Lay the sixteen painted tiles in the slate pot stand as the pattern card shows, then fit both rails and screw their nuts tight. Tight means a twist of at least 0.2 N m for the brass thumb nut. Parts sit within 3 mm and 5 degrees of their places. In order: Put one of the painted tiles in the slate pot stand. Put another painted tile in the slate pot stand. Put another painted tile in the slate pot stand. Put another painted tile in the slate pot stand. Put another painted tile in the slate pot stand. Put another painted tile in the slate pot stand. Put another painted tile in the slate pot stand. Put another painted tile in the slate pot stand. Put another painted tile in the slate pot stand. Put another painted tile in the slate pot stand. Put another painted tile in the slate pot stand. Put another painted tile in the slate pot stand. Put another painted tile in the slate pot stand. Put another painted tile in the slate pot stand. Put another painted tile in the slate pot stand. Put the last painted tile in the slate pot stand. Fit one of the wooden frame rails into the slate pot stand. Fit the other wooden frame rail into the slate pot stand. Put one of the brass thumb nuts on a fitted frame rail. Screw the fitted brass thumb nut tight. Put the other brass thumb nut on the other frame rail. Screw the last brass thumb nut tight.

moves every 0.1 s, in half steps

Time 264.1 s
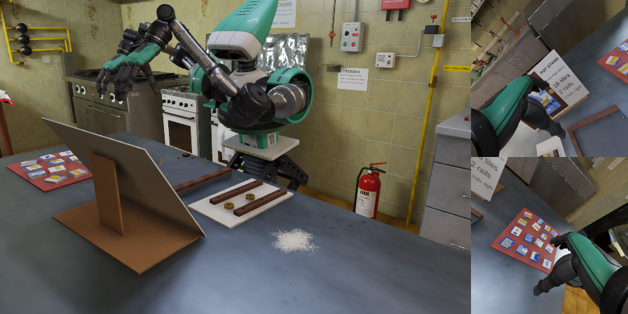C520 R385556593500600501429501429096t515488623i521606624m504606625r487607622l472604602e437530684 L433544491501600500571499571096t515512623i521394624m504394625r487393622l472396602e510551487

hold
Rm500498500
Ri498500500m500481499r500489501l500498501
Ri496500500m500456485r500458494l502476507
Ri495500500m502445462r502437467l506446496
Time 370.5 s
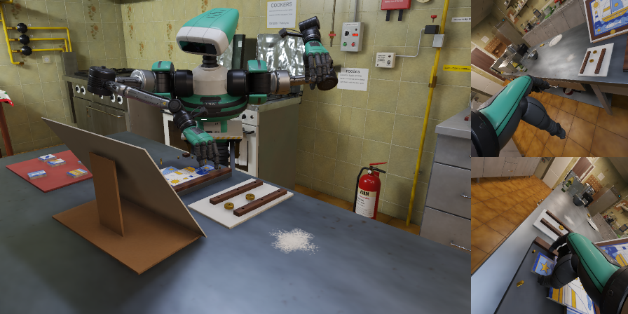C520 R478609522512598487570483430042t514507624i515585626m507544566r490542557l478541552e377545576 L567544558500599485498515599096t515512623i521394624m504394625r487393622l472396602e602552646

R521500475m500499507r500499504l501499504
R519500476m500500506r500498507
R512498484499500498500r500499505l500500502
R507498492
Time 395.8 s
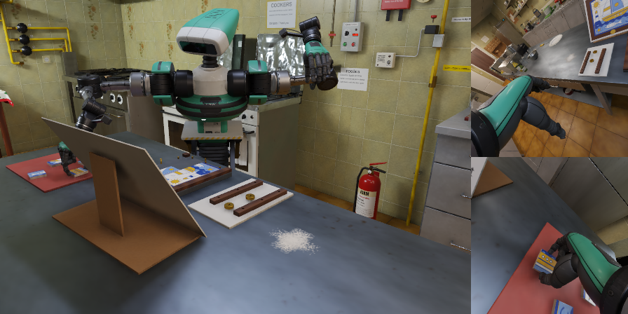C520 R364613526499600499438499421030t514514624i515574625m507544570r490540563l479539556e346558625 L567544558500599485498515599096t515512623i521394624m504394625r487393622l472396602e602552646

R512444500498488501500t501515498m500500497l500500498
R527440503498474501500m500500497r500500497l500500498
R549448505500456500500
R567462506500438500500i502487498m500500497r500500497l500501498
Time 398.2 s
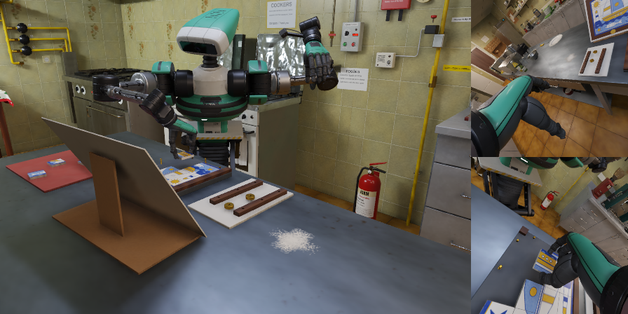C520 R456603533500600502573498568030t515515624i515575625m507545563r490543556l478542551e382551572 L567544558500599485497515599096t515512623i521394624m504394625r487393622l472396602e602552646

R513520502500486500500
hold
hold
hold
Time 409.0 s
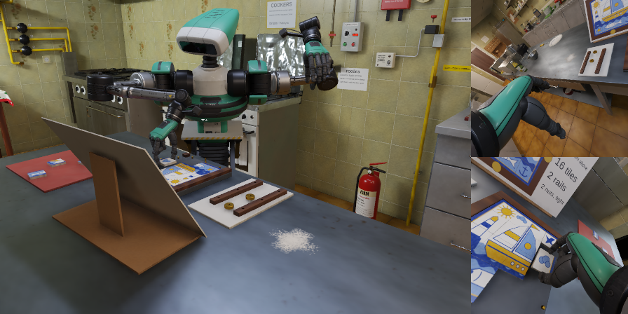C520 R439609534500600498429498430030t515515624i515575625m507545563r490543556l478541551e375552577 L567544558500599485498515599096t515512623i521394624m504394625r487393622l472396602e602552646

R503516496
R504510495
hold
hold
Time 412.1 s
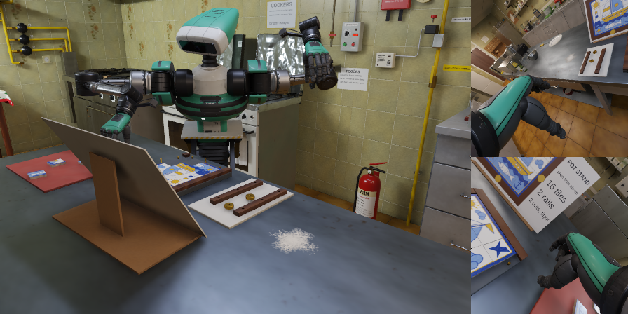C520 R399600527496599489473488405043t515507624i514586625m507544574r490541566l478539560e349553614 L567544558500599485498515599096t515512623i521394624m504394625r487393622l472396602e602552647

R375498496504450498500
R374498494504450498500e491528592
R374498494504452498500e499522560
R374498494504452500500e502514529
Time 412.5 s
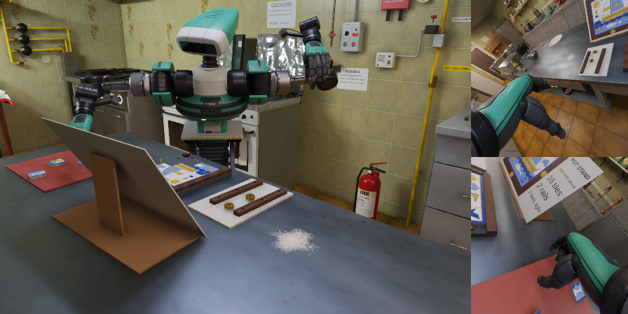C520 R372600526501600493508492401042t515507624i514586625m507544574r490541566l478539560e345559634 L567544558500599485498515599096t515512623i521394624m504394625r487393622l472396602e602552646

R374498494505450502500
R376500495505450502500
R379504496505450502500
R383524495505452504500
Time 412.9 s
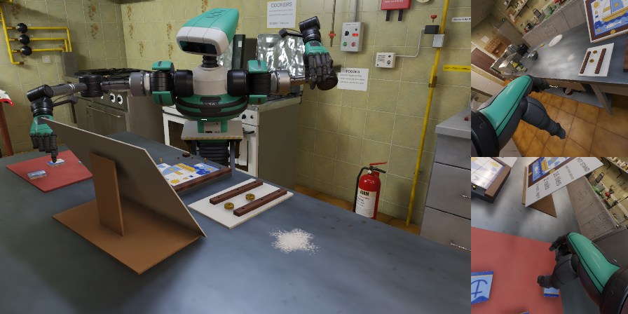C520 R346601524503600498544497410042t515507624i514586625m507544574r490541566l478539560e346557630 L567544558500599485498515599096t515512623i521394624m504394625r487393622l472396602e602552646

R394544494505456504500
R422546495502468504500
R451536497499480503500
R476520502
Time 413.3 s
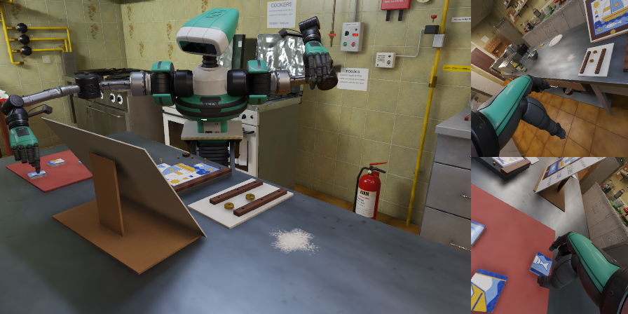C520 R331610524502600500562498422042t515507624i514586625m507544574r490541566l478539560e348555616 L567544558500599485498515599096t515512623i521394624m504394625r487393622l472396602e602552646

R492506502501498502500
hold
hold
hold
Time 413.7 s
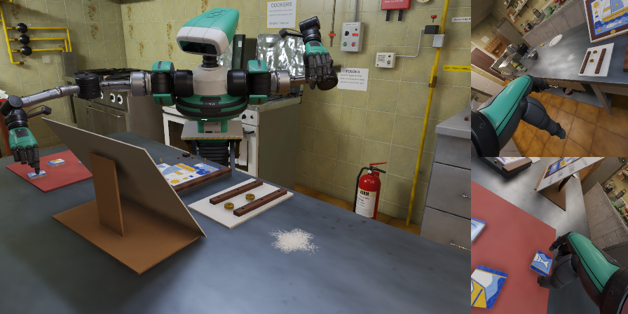C520 R331610524502600500562499422042t515507624i514586625m507544574r490541566l478539560e348556615 L567544558500599485498515599096t515512623i521394624m504394625r487393622l472396602e602552646

R500510500501500502500t500505500i500495500
R499520503
R501526502
R500526500t500504500i500495500
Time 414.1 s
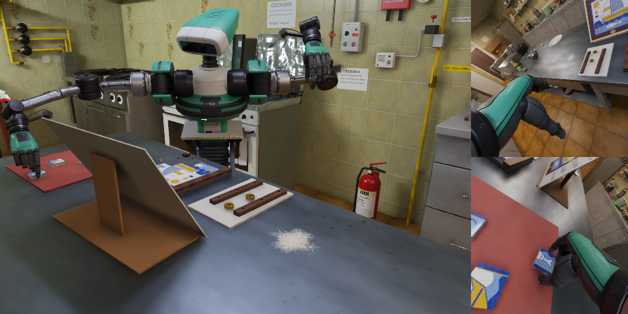C520 R331615524501600501562500422036t515512624i515581625m507544574r490541566l478539560e348556615 L567544558500599485498515599096t515512623i521394624m504394625r487393622l472396602e602552646

R500516500i500495500
Rt500504500i501495500
Rt500505500i501494500
hold
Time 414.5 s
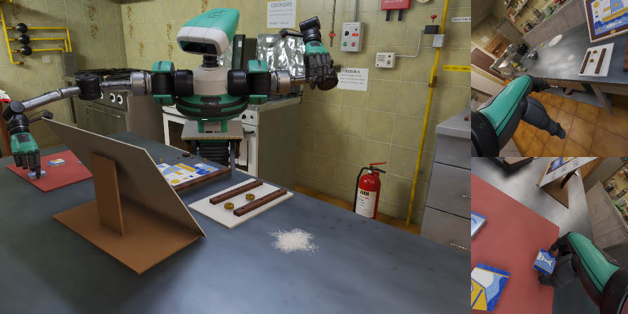C520 R331615524501600501562500422034t515512624i515577626m507544574r490541566l478539560e348556614 L567544558500599485498515599096t515512623i521394624m504394625r487393622l472396602e602552646

Ri500494500
Rt500505500i500494500
Ri500499500
R496506502i501496499
R496488502t501509499i501491498m500500498r500500498l501500498
R500466500t501513498i502485497m500500497r500500497
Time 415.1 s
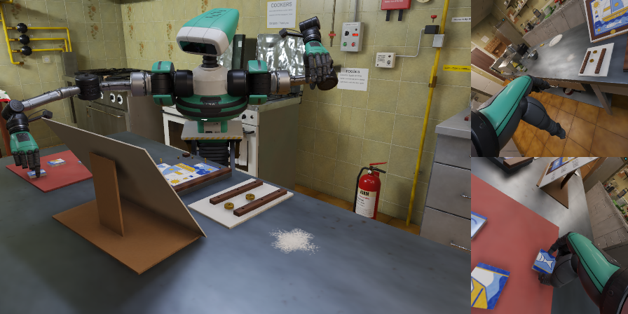C520 R331613524501600501562500422031t515514624i515574625m507544573r490541565l479539559e348556615 L567544558500599485498515599096t515512623i521394624m504394625r487393622l472396602e602552646

R519446501498506501500t501514499m500500497l501500497
R544438506497512499500m500500497r500500497
R576444511496524497500t501514499m500500497r500500497l501500498
R605456513498534496500m500500497l501500498
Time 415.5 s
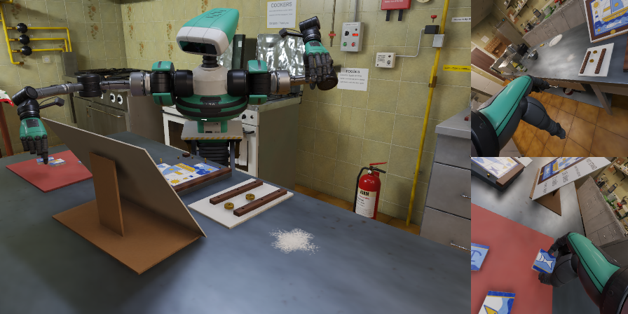C520 R343602525501600499551499414030t515514625i515574625m507544569r490540561l479539556e346556624 L567544558500599485498515599096t515512623i521394624m504394625r487393622l472396602e602552646

R621474513496538497500m500500497r500500497l500500498
R628490512495540496500e498520554
R633500514495540496500m500500497r500501497l500500498e501518536 Le502500499
R633500514496540497500e500510516
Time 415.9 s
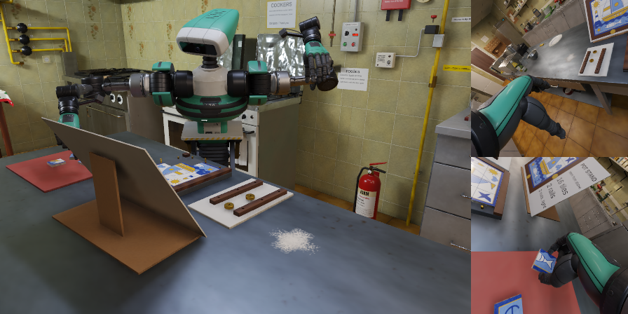C520 R370600528501600495524495403030t515514625i515574625m507544566r491541558l479540554e345560636 L567544558500599485498515599096t515512623i521394624m504394625r487393622l472396602e602553645

R633494514494540497500m500500497l500501498
R632506517496540497500m500501498r499501498
R630500513496540497500
R630500513496542497500
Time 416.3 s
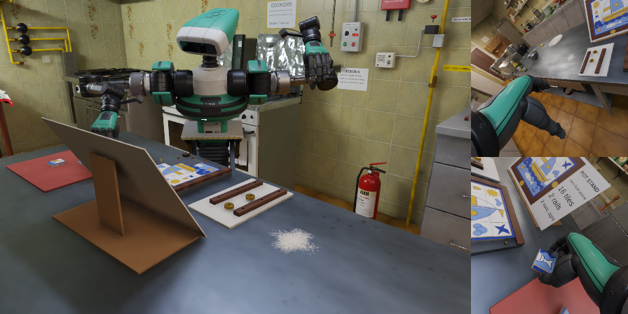C520 R398600532499600491494491401030t515514625i515574625m507545563r490542556l478541552e346558630 L567544558500599485497515599096t515512623i521394624m504394625r487393622l472396602e602552646

R630500513497542499500r500502499l500501499
R630502513497542499500e541450354
R630502513496542500500
R628498512496542502500
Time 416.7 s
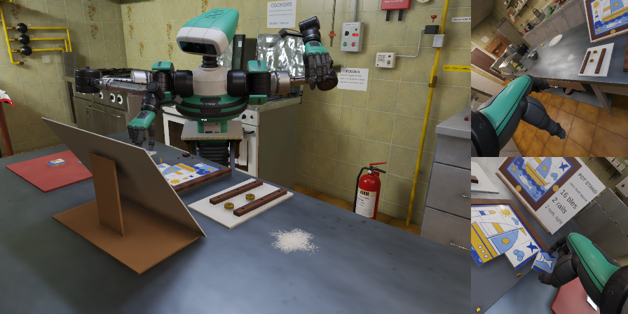C520 R425600535495599488464487408031t515514625i515574625m507545563r490543556l478541551e355548601 L567544558501599485498515599096t515512623i521394624m504394625r487393622l472396602e602552646

R630500513498542501500
R630502513498540501500e652462365
R626502513499538503500e664444396
R614500513497536504500e664442429
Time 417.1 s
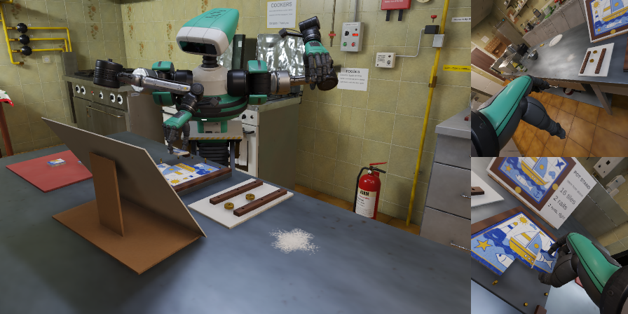C520 R452600538490599488438484423031t515514625i515574625m507545563r490543556l478541551e385539573 L567544558501599485498515599096t515512623i521394624m504394625r487393622l472396602e602552646

R585512510498526501500e627460460 Le499498507
R552524508500516500500e582478483
R521520505500508500500e544494492
hold
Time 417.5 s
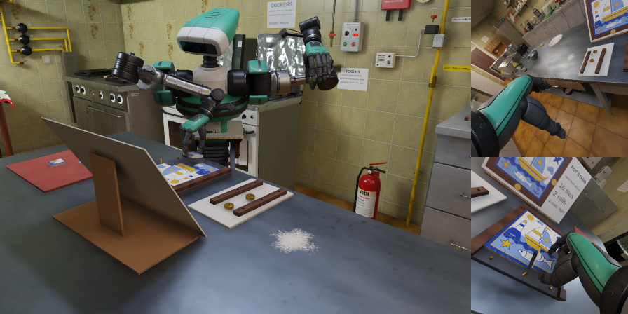C520 R462603539487598487430482431031t515514625i515574625m507545563r490543556l478541551e405533568 L567544558500599485498515599096t515512623i521394624m504394625r487393622l472396602e602552646

R500500500
hold
hold
hold
hold
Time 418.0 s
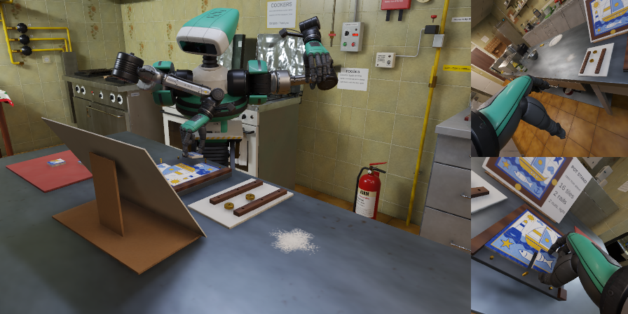C520 R462603539488598488430482430031t515514625i515574625m507545563r490543556l478541551e405533568 L567544558500599485498515599096t515512623i521394624m504394625r487393622l472396602e602552647

hold
R496510497499502498500e505494502
R494524497501504497500e509484504
R496526497
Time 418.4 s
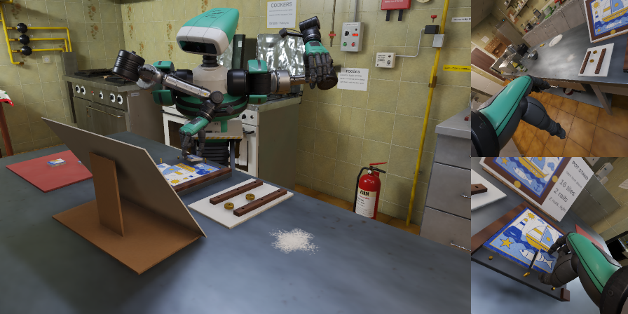C520 R461607538489599488429483432031t515514625i515574625m507545563r490543556l478541551e406532568 L567544558500599485498515599096t515512623i521394624m504394625r487393622l472396602e602552647

R500524500
R503516496
R504510495
hold
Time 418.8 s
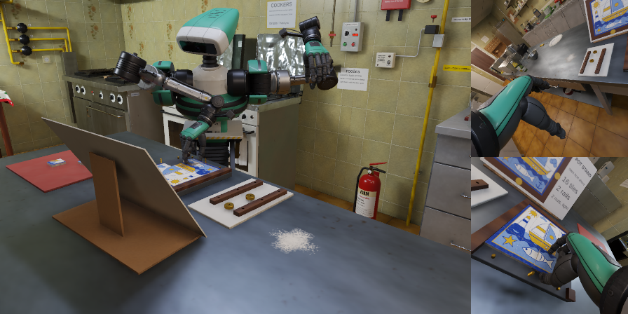C520 R462610538489599488429484431030t514514625i515574625m507545563r490543556l478541551e408533567 L567544558500599485498515599096t515512623i521394624m504394625r487393622l472396602e602552647

hold
Rt503513498
hold
Rt502510499i500490499
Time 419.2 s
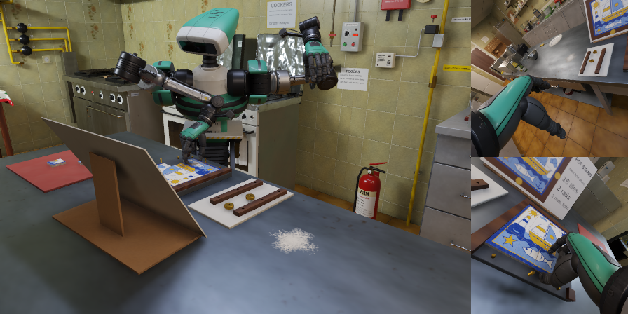C520 R462610538489599488429484431030t514514624i515574625m507545563r490543556l478541551e408533567 L567544558500599485498515599096t515512623i521394624m504394625r487393622l472396602e602552647

R499502498t501503500i500497500
Rt500499500i501500500
R498500501499500503500t500498500i501501499
R499498503497498504500t500498500i500501499
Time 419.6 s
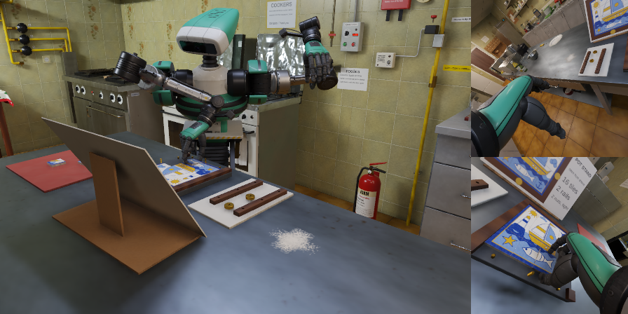C520 R462610538488599488429483431032t515513624i515576625m507545563r490543556l478541551e408533567 L567544558500599485497515599096t515512623i521394624m504394625r487393622l472396602e602552647

R499496503497498504500t500497500i500502500
R498496501499498503500t500494500i500507500m500500502r500499501l500499501
R495496496t500493500i500509500m500499505r500499502l500499504
R492498490t501496500m500498507r500498506l500499503
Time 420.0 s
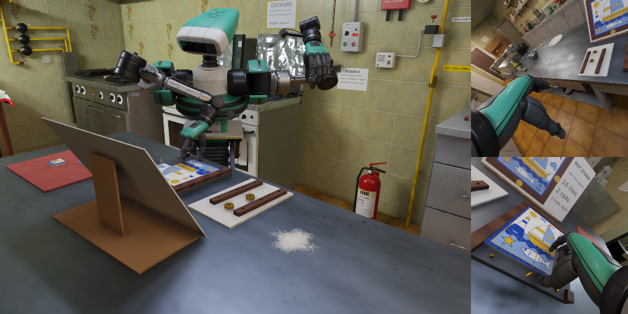C520 R461609538487598487431481430040t514508624i515582625m507545565r490543557l478541552e408532567 L567544558500599485497515599096t515512623i521394624m504394625r487393622l472396602e602552647

R492498489498500501500i500504500m500499507r500499504l501499506
R495500491m500500506r500498506l501499504
R501498497t500501500r500499505l501499504
R505496504t501503500
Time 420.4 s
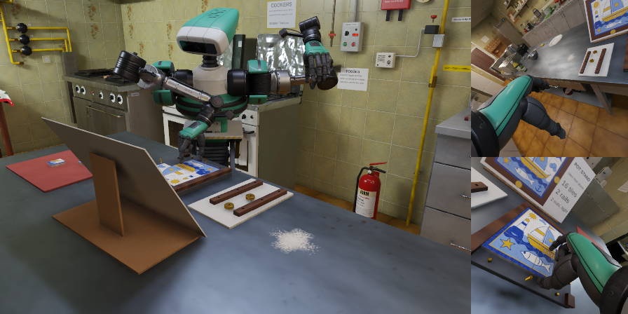C520 R461609536486598486431481431045t515505624i515586625m507544573r490540564l479539559e407532567 L567544558500599485498515599096t515512623i521394624m504394625r487393622l472396602e602552647

R500478504t501504500
R489460504t500502500r500500501l500500501
R460458506502500499500e452474521
R431468511504500498500e426476531
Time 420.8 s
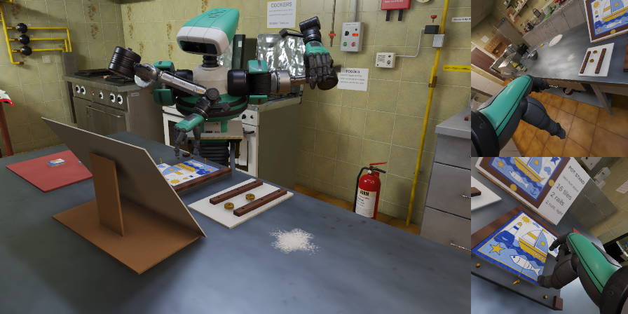C520 R455602537487598487431482430042t515508624i515586625m507544574r490540566l478539560e402529570 L567544558500599485498515599096t515512623i521394624m504394625r487393622l472396602e602552647

R399482515503500496500e395486546
R376494515503500496500e376502561
R368500517505500497500e371512577
R367500516505500497500e374522594
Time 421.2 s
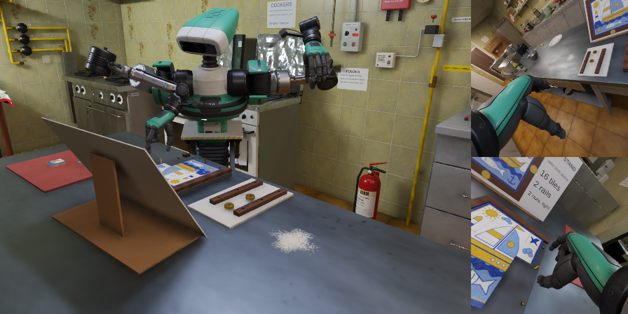C520 R429600540490599490430486430042t515508624i515586625m507544574r490540566l478539560e377529582 L567544558500599485498515599096t515512623i521394624m504394625r487393622l472396602e602552647

R369498510504498498500e381536608
R369498506504498498500e393558618
R367498502503500496500e408594623
R363500504503502496500e423608634
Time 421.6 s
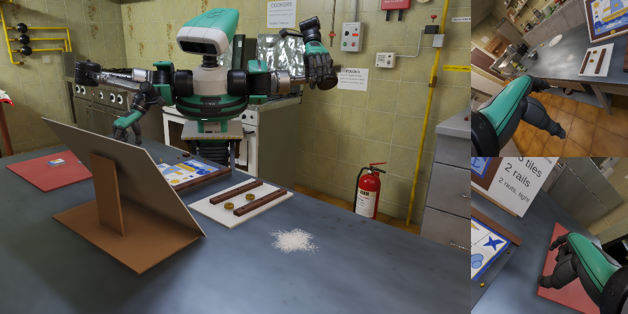C520 R400600541494600493431490429042t515508624i515586625m507544574r490540566l478539560e353542608 L567544558500599485498515599096t515512623i521394624m504394625r487393622l472396602e602552647

R359500518504502498500
R361498530
R366498535502500499500
R369500531504500498500
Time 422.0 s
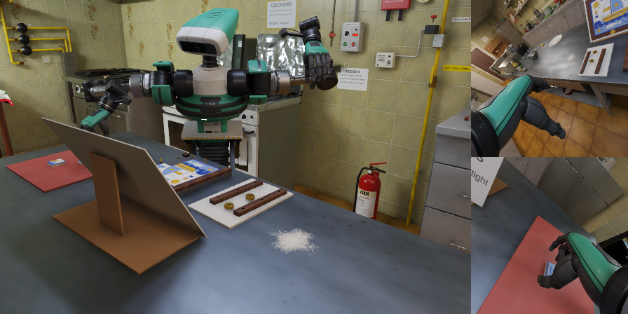C520 R371600547496600496431494428042t515508624i515586625m507544574r490540566l478539560e346564637 L567544558500599485498515599096t515512623i521394624m504394625r487393622l472396602e602552647

R368500525504500498500e518560583
R367504520504500498500e519546560
R373522517504500498500e517532548
R385542515e515522535
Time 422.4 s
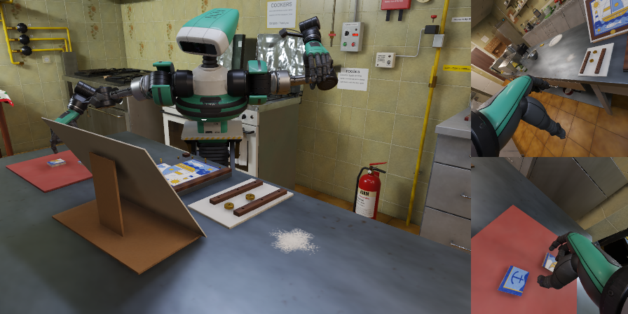C520 R343604551499600499431498428042t515508624i515586625m507544574r490540566l478539560e349574652 L567544558500599485498515599096t515512623i521394624m504394625r487393622l472396602e602552646

R415544512502500499500e510512522
R448538508e506506515
R477522504e503502505
Re501500502
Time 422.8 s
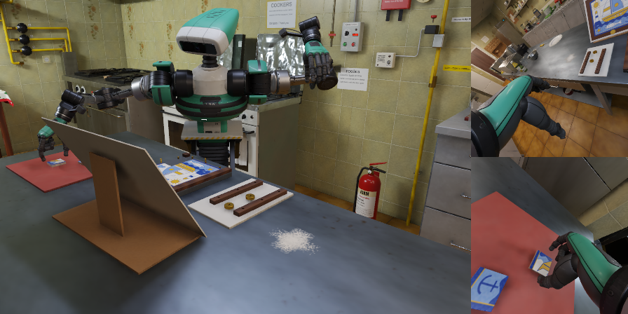C520 R333610553499600500431499428042t515508624i515586625m507544574r490540566l478539560e351576655 L567544558500599485498515599096t515512623i521394624m504394625r487393622l472396602e602552646

hold
hold
hold
hold
Re496480500
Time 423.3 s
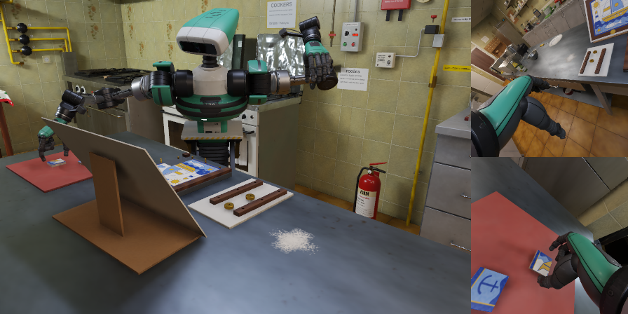C520 R334610553499600499431499428042t515508624i515586625m507544574r490540566l478539560e351576656 L567544558500599485498515599096t515512623i521394624m504394625r487393622l472396602e602552646

Re493466504
Re493460504
Re494462501
Re494460501
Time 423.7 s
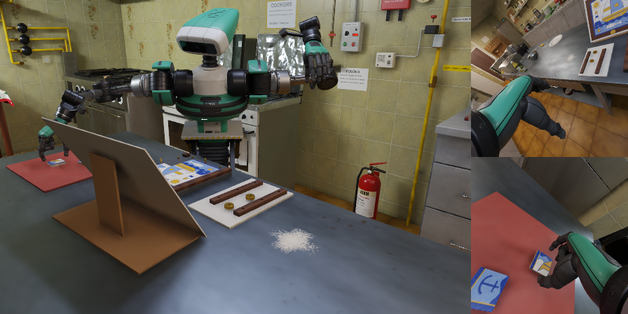C520 R334610553499600500431499428042t515508624i515586625m507544574r490540566l478539560e349568657 L567544558500599485498515599096t515512623i521394624m504394625r487393622l472396602e602552647

Re495460498
Re496460497
Re496458497 Le498500501
Re496444497 Le499500498
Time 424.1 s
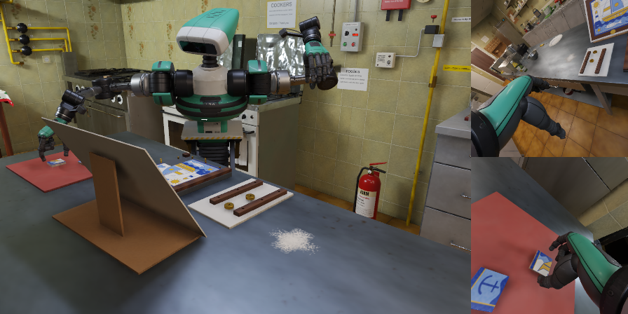C520 R334610553499600499431499428042t515508624i515586625m507544574r490540566l478539560e349564657 L567544558500599485497515599096t515512623i521394624m504394625r487393622l472396602e602552647

Re497430499
Re499444494
Re500466496
R499498498
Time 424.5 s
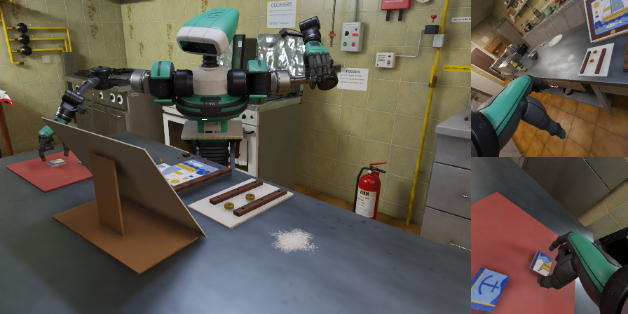C520 R334610552499600499431499428042t515508624i515586625m507544574r490540566l478539560e348552656 L567544558500599485498515599096t515512623i521394624m504394625r487393622l472396602e602552646

hold
hold
hold
Ri500498500
R501508502t500505500i500494500
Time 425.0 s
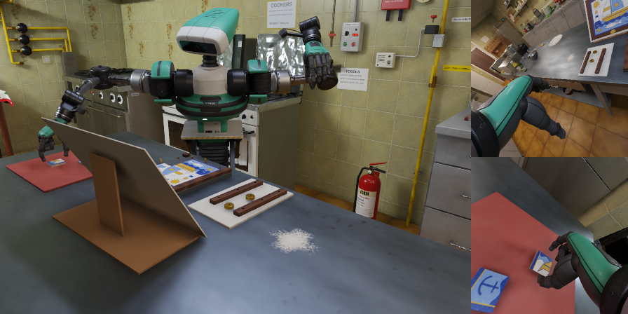C520 R334610552499600499431499428042t515508624i515585625m507544574r490540566l478539560e348552656 L567544558500599485497515599096t515512623i521394624m504394625r487393622l472396602e602552647

R502518504i500494500
R501526502i500494500
R500526500t500504500i500495500
R500516500i500495500
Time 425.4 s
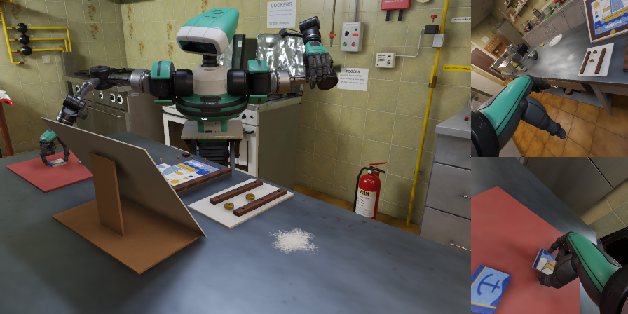C520 R334615553499600499431499428034t515512624i515578625m507544574r490540566l478539560e348552656 L567544558500599485498515599096t515512623i521394624m504394625r487393622l472396602e602552647

Rt500504500i500495500
R498508501t500504500
Rt500503500i500498500
Rt501508500i501494500m500500499r500500498l501500498
Rt501513499i501489498m500500497r500500497l501500497
Ri501489498
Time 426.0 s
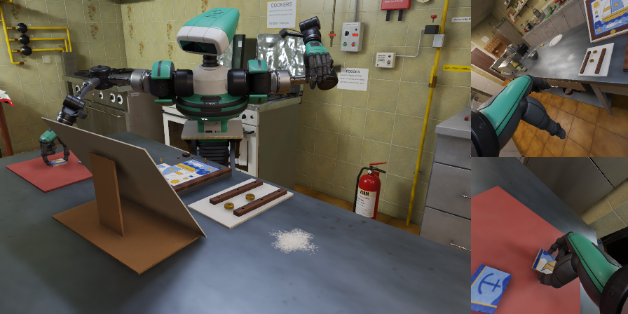C520 R334615553499600500431499428031t515513624i516574625m507544572r490540564l479539558e348552656 L567544558500599485498515599096t515512623i521394624m504394625r487393622l472396602e602552647

R497504499t501515498i501488498m500500497r500500497l501500497
R497486499m500500497r500500497
R502464499499498503500m500500497l501500498
R515446499499488503500m500500497r500500497l500500498
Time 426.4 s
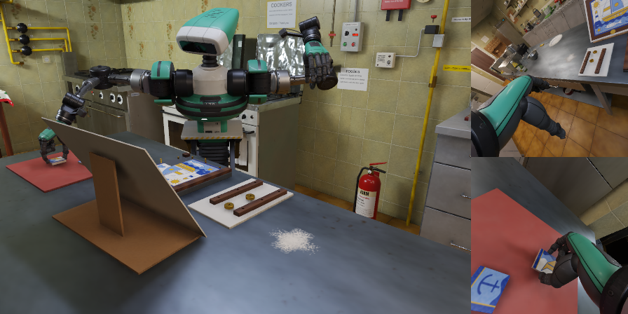C520 R334612553499600500431499428030t515515624i515575625m507544568r490540561l480539555e348552656 L567544558500599485498515599096t515512623i521394624m504394625r487393622l472396602e602552647

R533440498500474500500i501487498m500500497l500500498
R561448494500454500500
R582462492500436500500m500500497r500501498l500501498
R594480492500426500500e504506511
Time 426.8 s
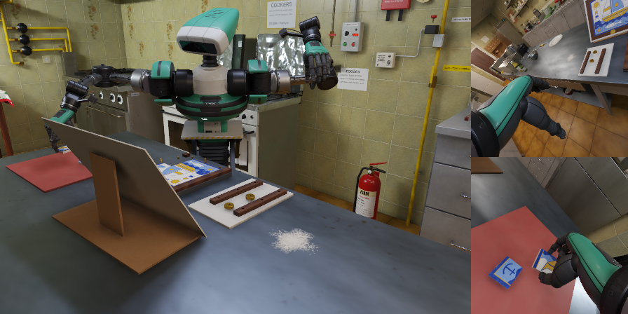C520 R346601552499600499458499409030t515515624i515575625m507544565r491540558l479539553e350551659 L567544558500599485498515599096t515512623i521394624m504394625r487393622l472396602e602552647

R599492489500422500500e499514498
R601500488499420498500m500501498r499501499l500501499
R602500490499420498500
R602500490499420498500
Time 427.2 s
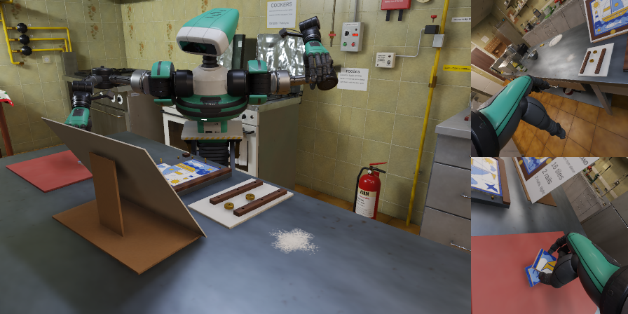C520 R364600550499600499508499400030t515515624i515575625m507545563r490541557l479541552e349553657 L567544558500599485498515599096t515512623i521394624m504394625r487393622l472396602e602552646

R602500487499420498500t500514498r500501499l500501499
R601500488501420497500
R601500488502418499500
R603500489502418499500
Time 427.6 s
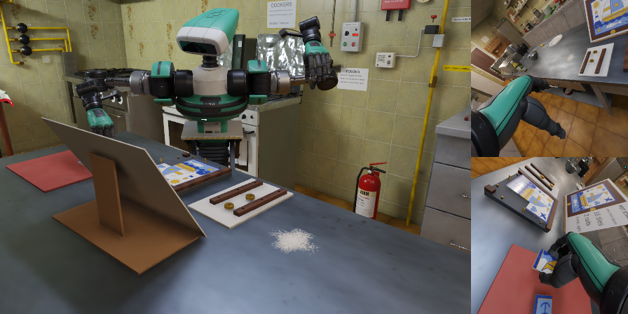C520 R389600548500600499568499427030t514515624i515575625m507545562r490542556l478542551e346555644 L567544558500599485498515599096t515512623i521394624m504394625r487393622l472396602e602552646

R603500489501420497500
R602500490499422498500
R601500488500422500500
R602500490500420500500
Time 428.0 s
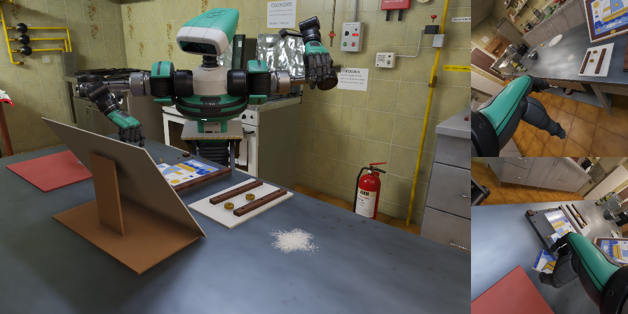C520 R411600546501600500598499478030t514515624i515575625m507545562r490542556l478542551e347557621 L567544558500599485498515599096t515512623i521394624m504394625r487393622l472396602e602552646

R602500490502420499500e537504377
R601500488502422499500
R601498488500422500500
R598502492500426500500
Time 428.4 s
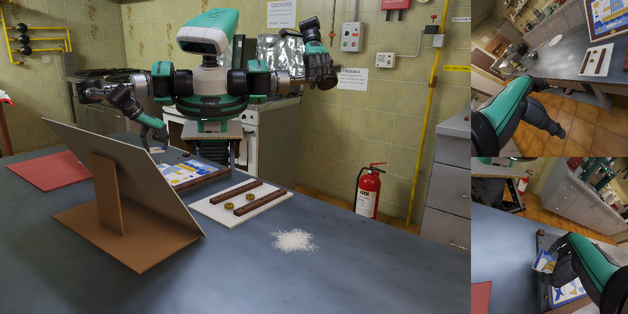C520 R433600544501600502593498537030t514515624i515575625m507545562r490542556l478542551e358558594 L567544558500599485498515599096t515512623i521394624m504394625r487393622l472396602e602552646

R589506492500432500500e581502403
R565518494500450500500
R539526497498470501500
R516520500497486499500
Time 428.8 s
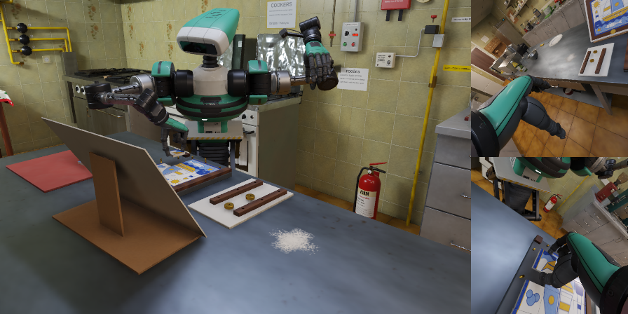C520 R448604542500600502572499570030t514515624i515575625m507545562r490542556l478542551e373560579 L567544558500599485497515599096t515512623i521394624m504394625r487393622l472396602e602552646

hold
R498500501500500500500
hold
hold
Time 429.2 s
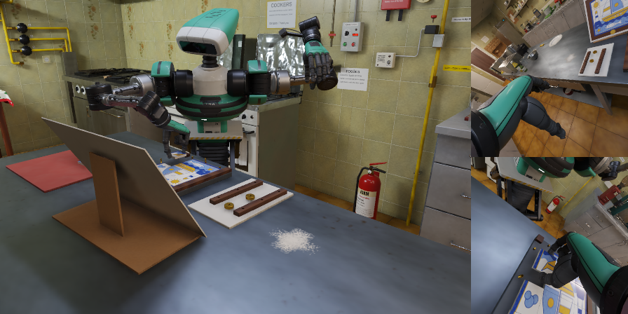C520 R448605543500600502570499571030t514515624i515575625m507545562r490542556l478542551e373560578 L567544558500599485498515599096t515512623i521394624m504394625r487393622l472396602e602552646

hold
R500498500
hold
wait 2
R503512501502500499500
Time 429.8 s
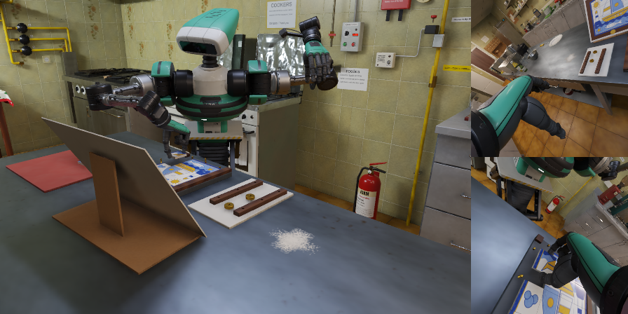C520 R448605542500600502570498571030t514515624i515575625m507545562r490542556l478542551e373560578 L567544558500599485498515599096t515512623i521394624m504394625r487393622l472396602e602552646

R503524501504500500500
R503526501
R502524499
R504518498
